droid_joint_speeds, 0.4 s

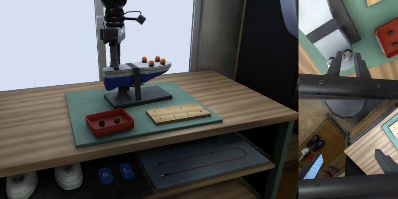R joints 154 14 -113 124 -46 47 -153, 307 5 380, 0 0 -100, 0 100 0, 110. L joints -20 131 -39 101 -23 27 -150, 315 585 168, 0 0 -100, -99 -15 0, 26. Torso joints 800. Base. Camera -504 235 406, 89 25 -39, 28 -96 1

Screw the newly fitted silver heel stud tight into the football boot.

[0.00, 0.00, 0.00, 0.00, 0.00, 0.00, 0.00, 0.00, 0.19, -0.19, 0.07, -0.04, -0.35, -0.06, 1.04, 0.76, 0.000, 0.000, 0.000, 0.000]
